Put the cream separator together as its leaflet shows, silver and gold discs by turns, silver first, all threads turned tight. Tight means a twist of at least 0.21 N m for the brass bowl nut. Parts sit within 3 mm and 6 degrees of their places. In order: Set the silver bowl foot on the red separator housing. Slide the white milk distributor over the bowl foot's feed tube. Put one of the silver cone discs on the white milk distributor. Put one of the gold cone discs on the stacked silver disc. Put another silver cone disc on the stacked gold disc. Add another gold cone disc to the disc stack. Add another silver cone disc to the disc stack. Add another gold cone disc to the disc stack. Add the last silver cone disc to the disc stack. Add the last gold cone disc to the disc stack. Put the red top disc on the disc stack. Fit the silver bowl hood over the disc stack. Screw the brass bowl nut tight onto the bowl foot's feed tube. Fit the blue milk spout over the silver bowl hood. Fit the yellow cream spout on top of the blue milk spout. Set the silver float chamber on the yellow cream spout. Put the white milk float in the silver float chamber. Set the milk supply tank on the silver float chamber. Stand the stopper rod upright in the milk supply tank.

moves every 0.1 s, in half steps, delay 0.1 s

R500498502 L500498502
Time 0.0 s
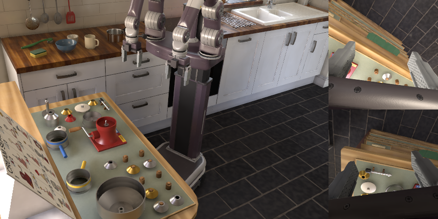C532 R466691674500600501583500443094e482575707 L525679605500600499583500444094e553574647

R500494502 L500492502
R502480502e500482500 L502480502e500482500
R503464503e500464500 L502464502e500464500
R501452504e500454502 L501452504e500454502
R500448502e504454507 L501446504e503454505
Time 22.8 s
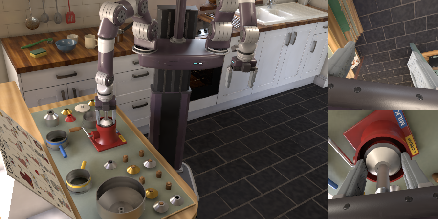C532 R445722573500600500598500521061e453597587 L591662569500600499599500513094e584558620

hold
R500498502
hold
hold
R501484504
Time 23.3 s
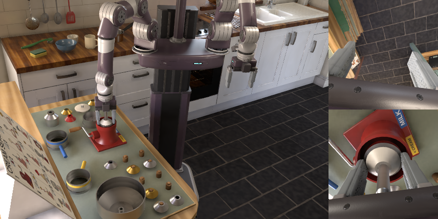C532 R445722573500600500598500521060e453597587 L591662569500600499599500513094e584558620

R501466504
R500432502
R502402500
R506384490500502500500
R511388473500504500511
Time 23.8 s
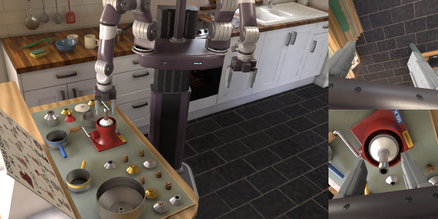C532 R445706572500600499598500521060e456585592 L591662569500600499599500513094e584558620

R519438435502506500500
R528496402502508500500
R530550391500510498500
R527580400500512498500
R524596413500512500500
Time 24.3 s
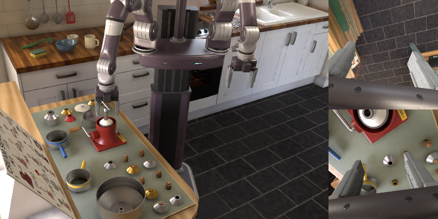C532 R450702551500600500599500514071e463583588 L591662569500600499599500513094e584558619

R523602425498512500500
R519598438496510499500
R516588451496508499500
R512572463496506501500
R509552474
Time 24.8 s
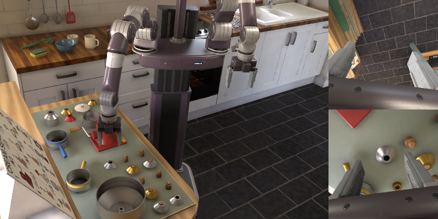C532 R455727534500600501600500505071e465610572 L591662569500600499599500513094e584558620

R505528487
hold
hold
hold
R500522492
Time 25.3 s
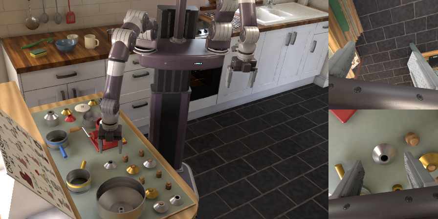C532 R456732531500600500600500504071e466617570 L591662569500600499599500513094e584558620

R501546484
R502556483
R501552487
R501546494
R500534500
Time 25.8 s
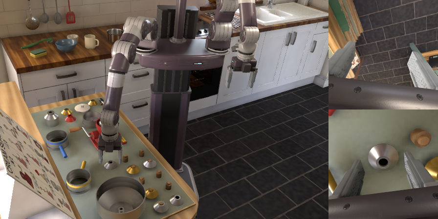C532 R456745527500600500600500504071e466630568 L591662569500600499599500513094e584558620

R501520504
hold
hold
R502500502500500500476
hold
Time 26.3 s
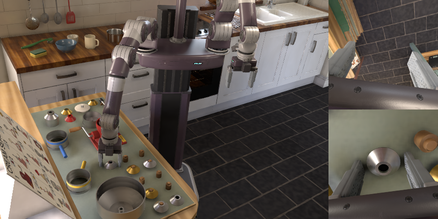C532 R456748527500600500600500504071e466635568 L591662569500600499599500513094e584558620

hold
hold
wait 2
R498486502
R498468502
R499436504
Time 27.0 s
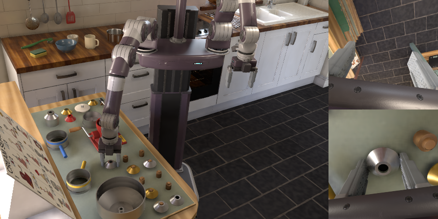C532 R456747527500600500600500504057e466634568 L591662569500600499599500513094e584558620

R500410510
R497392523
R492388541
R488392558
R484398569
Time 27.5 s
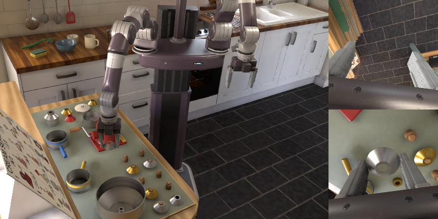C532 R455722533500600499600500504057e465610572 L591662569500600499599500513094e584558620

R482406578
R480414586
R478430597
R477448603
R479472599
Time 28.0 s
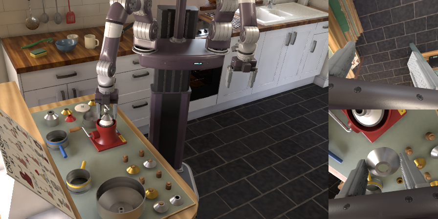C532 R449700555500600499600500504057e463584587 L591662569500600499599500513094e584558620

R480490588
R486502567
R490508547
R493506524
hold
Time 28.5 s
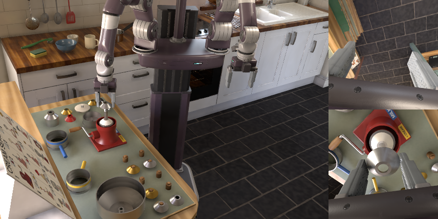C532 R445699573500600500600500504057e459578597 L591662569500600499599500513094e584558619

R501498504
hold
R501502504
R500522502
R502542502
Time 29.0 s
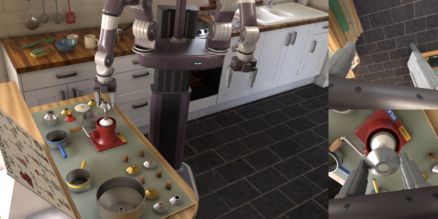C532 R445700573500600500600500504057e459578597 L591662569500600499599500513094e584558619

R502554500
R500558500
R500566502
R501568504
R501546504
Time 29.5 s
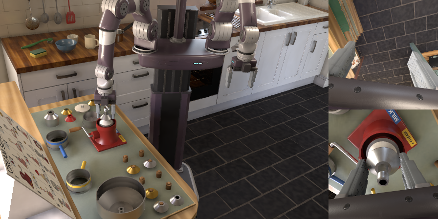C532 R445717573500600500600500504057e455590590 L591662569500600499599500513094e584558619

R500518502498500500510
R502500502500500500509
R503496503500500500500
hold
R500498502
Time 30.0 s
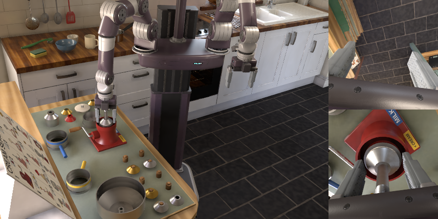C532 R445721573500600500600500504066e453596588 L591662569500600499599500513094e584558620

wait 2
R500484502
R500466502
R501432504
R501402506500502500506
R498384517500506500500
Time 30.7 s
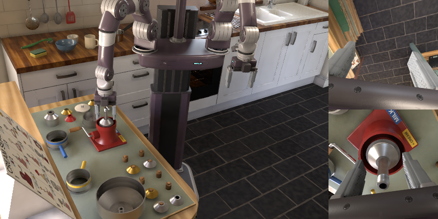C532 R445714573500600500600500504066e455589591 L591662569500600499599500513094e584558620

R489384535500512500500
R476416571502520500500
R463454604502528500500
R457492620502534500500
R455520622502538500500e454500551
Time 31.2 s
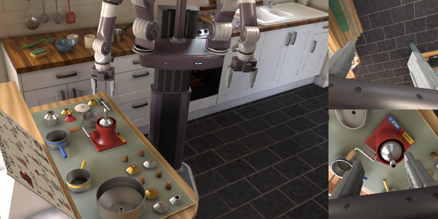C532 R440690587500600499599500489072e458569610 L592662569500600499599500513094e584558619

R455538622502542500500e438516546
R457548620502544500500e431530548
R460556617502546500500
R462562615502546502500
R464570614502546502500
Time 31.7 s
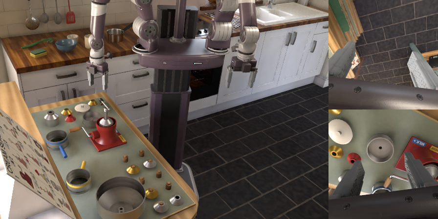C532 R429700617501600499588498453072e443574625 L591662569500600499599500513094e584558619

R465574612502544502500e443570578 Le502500500
R467578610500540502500e450576582 Le500498500
R469582603500536502500
R473580594502530502500
R477572583502524502500
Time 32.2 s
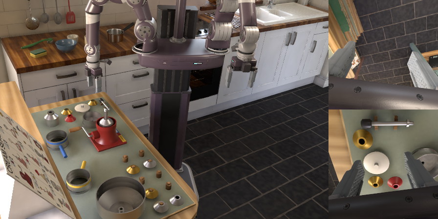C532 R418719645501600499564498424072e431593645 L591662569500600499599500513094e584557619

R481558563502516502500
R489542545502510502500
R497522525
R502508510500502502500
R504500501
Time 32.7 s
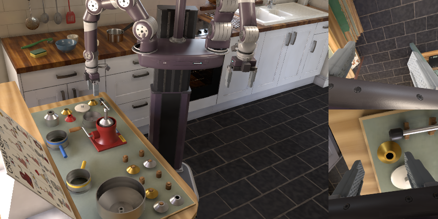C532 R413733660501600499554499416072e424606657 L591662569500600499599500513094e584557619

R504498499
hold
hold
hold
hold
hold
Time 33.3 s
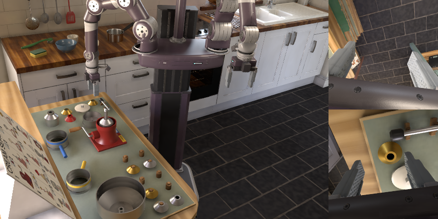C532 R414733660500600499553499415072e425607657 L591662569500600499599500513094e584557619

R502498498
hold
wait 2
R500522492
R500546482502500502500
R500554480
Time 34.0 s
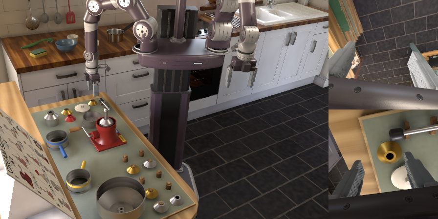C532 R414735659500600499553499415072e424608657 L591662569500600499599500513094e584557619

R498550482
R498544490
R502534498
R502518502
hold
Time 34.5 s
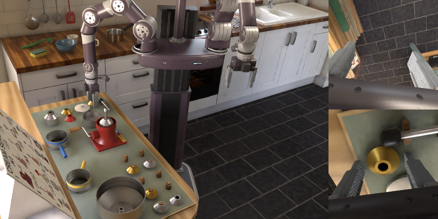C532 R413748655500600500553500415072e420621654 L591662569500600499599500513094e584557619

R500504500500500502476
hold
R500504502500500502500
hold
R502504502
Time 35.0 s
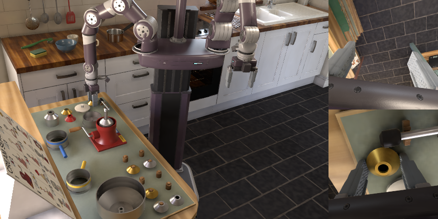C532 R413748655501600500553500415057e422621654 L591662569500600499599500513094e584557619

hold
hold
hold
R502490502
R502472502
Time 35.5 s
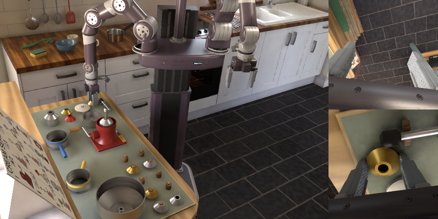C532 R413748655500600500553500415057e422621654 L591662569500600499599500513094e584557619

R502440498
R504412491e496414493 Le500500502
R507396474e495398479 Le500502500
R506394454e500396461 Le500502500
R507396439e503400448 Le500502500
